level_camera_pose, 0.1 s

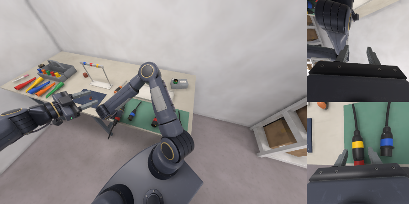R -261 655 410, -1 85 53, 96 15 -24, 57. L -292 370 311, 61 31 72, -65 -31 69, 52. Camera 1531, 0 79 61, 100 0 0
R435664353499585553596515476057 L427592328561531572435469569052

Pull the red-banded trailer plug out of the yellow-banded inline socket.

R435666354
